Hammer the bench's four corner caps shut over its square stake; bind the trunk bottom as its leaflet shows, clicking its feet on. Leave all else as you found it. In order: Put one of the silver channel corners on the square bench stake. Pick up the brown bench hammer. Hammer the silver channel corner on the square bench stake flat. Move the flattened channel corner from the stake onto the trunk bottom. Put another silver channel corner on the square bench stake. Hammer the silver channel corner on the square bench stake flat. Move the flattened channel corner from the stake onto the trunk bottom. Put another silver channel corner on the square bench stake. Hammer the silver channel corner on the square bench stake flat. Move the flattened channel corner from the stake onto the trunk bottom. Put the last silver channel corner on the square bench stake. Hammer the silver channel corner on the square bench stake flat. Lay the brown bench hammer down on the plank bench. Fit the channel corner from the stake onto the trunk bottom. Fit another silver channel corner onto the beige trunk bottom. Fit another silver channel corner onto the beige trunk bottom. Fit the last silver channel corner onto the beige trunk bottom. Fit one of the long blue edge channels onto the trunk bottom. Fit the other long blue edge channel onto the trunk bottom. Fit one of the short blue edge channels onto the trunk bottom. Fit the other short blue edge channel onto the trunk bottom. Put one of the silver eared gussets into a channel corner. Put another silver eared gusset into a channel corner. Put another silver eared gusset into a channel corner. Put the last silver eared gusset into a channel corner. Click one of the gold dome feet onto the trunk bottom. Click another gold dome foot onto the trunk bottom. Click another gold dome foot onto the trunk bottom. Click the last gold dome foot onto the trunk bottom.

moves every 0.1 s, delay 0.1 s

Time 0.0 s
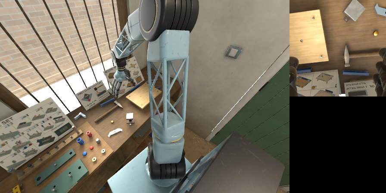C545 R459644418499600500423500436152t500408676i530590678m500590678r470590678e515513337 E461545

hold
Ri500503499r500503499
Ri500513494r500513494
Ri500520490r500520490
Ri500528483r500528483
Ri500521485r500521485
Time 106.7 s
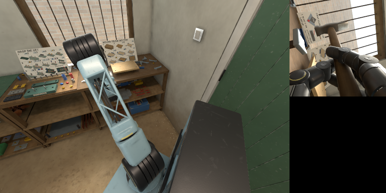C542 R410627472459477588533406491004t500488674i530487670m500515678r470489671e444540359 E439542

R503490498506500504500i500507505
R506480496509500506500
R510470493512501508500
R512462491515501509500
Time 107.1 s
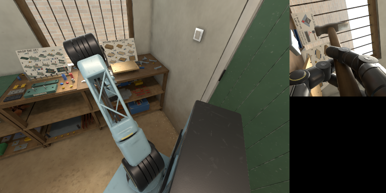C542 R412620470461469587537409484004t500488674i530486671m500515678r470489671e445539359 E439542

R514452489518501510500i500508504r500497498
R516445488521501511500
R517443487522501512500
R516447488521500512500
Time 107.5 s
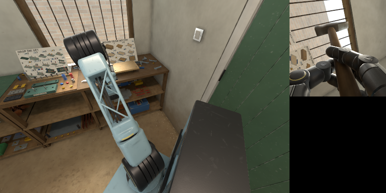C542 R419600465467445577547420463004t500488674i530487670m500515678r470488670e448536357 E439542

R513453490519500510500
R511460492516501509500
R508471494512501507500
R505482497509500505500
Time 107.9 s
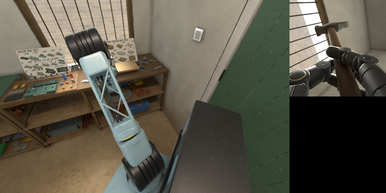C542 R424583461474428565554434448004t500488674i530487670m500515678r470488670e450534357 E439542

R498507505502500501500i500509505m500484494r500499500
R490538515493499497500
R482586529479499491500
R478625539468499486500
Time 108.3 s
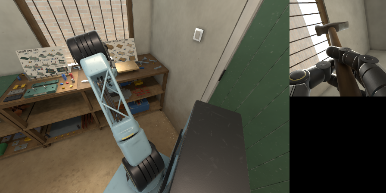C542 R420598468469437572550425457004t500489674i530488671m500516679r470488670e447541362 E439542

R481653534461499482500
R488653522462500481500
R490563518484500492500e488516509
R486450525511500507500i500508505m500481492r500502502
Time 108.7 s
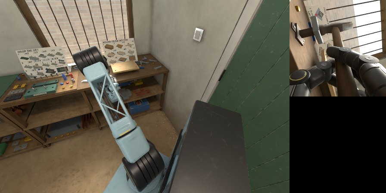C542 R414651479459480589531405493003t500491673i530488671m500518680r470487670e439558373 E439542

R491421516516500510500t500516491i500506504m500478490
R502462497506500505500t500518490i500510506m500481491r500500501
R509508483496500499500t500517491r500498498
R509518480494500498500
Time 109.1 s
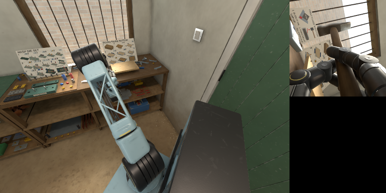C542 R412633482461469587537409484002t500491673i530487671m500516679r470490672e441552369 E439542

R508516485496500499500
R504517492
R502518498501500501500
R501516500
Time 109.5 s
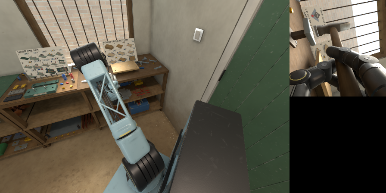C542 R415642476460477589533406490002t500490673i530487671m500516679r470488670e441552369 E439542

R500510500
hold
R500495500
R500489500t500517492i500510506m500480491r500499500
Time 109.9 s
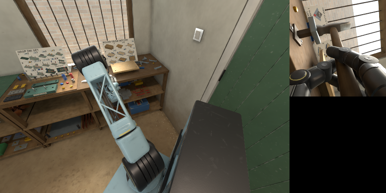C542 R415645477460477589533406490002t500490673i530487671m500516679r470488670e440554371 E439542

R498483499
R495480497
R491475495
R488470494
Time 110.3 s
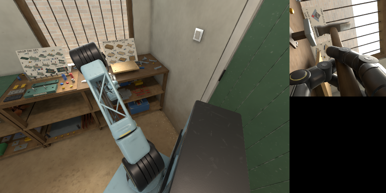C542 R413637475460477589533406491003t500490673i530487671m500516679r470489671e441548366 E439542

R488469494
R489474495i500511506m500479490r500498498
R494484497
hold
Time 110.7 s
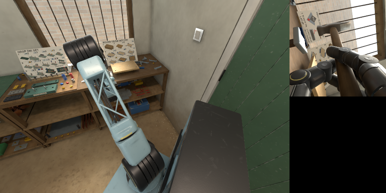C542 R409627474460477589533406490002t500491673i530487671m500516679r470488670e443541359 E439542

R500498500
Rt500516492r500500501
hold
hold
R503490497505500504500i500512506r500498499
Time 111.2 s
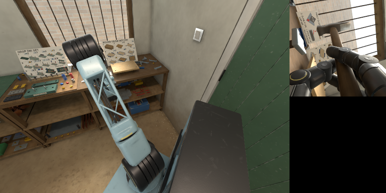C542 R409627473460477589533406490002t500490673i530487671m500516679r470488671e443540359 E439542

R506480494508500505500
R510470491512500507500
R512463489515501508500
R515454487518501510500
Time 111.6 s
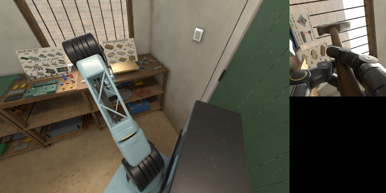C542 R412619471461467586537409482002t500490673i530487671m500516679r470488670e445539358 E439542

R518445485521501511500
R519443485522501511500
R518447485521502511500i500512507m500478489
R515453487519501510500
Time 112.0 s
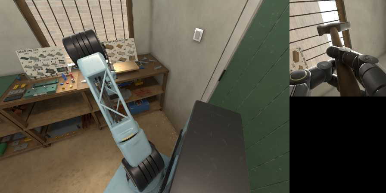C542 R419597464467443575546421460002t500491673i530487671m500516679r470488670e447536356 E439542

R512461490517501508500
R509471493513501507500
R505483496509501505500
R498507503502500501500
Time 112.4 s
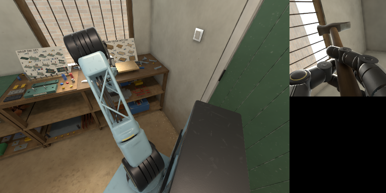C542 R424583460474428564552434446002t500491673i530487671m500516679r470488670e450534356 E439542

R490538514493499497500
R481586529479498491500
R477625539468499485500
R482653534461499482500
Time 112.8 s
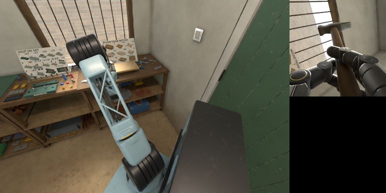C542 R419606468466444575545420461002t500491673i530488672m500516679r470487670e446540361 E439542

R489653522461500482500
R491564518483500493500
R486450525511500507500t500518490i500502500m500482493r500503502
R491421516516500509500
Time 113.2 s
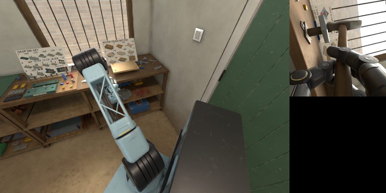C542 R412642481460473588532406487002t500490674i530486671m500515679r470489671e439555371 E439542

R502462498506500504500i500506502m500485494r500500501e504480486
R509508483496500499500i500505503r500497499
R510519481494500498500
R509516485497500499500i500507504r500496497
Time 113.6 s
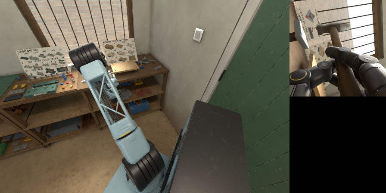C542 R414637477460475588532406487002t500491674i530486670m500516679r470490672e441549367 E439542

R504516492499500500500
R501518498
R501515500t500519489i500507504r500499500
R501510500
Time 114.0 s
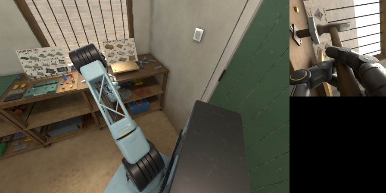C542 R415644475459478589530405490002t500491674i530487670m500516679r470488670e439553369 E439542

R500504500
R499497500
R499491500
R497484499
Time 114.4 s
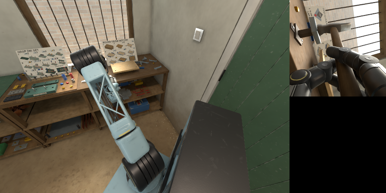C542 R415644475459477588531405489002t500491673i530487670m500516679r470488671e439554370 E439542

R495479498i500508505r500498499
R491474495
R487470493
R486470493
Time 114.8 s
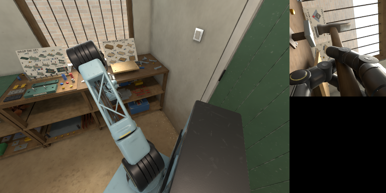C542 R412634473459478589530405490002t500491673i530487670m500516679r470488671e441545363 E439542

R489475495
R494485497r500497498
R497492498
hold
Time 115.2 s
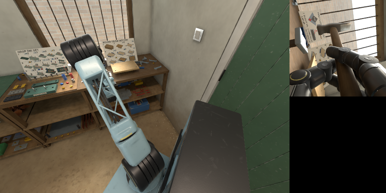C542 R409628472459478589530405490002t500491673i530487671m500516679r470488670e442540358 E439542

hold
R503490498505500504500
R506480496508500505500i500509505
R510469493512501507500
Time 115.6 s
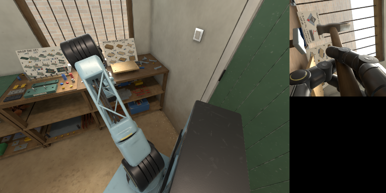C542 R410624471460474588531406487002t500491673i530487670m500516679r470487670e443539358 E439542

R513462491516501508500
R516453489519502510500
R518446488522502511500
R518442487523502511500i500510506
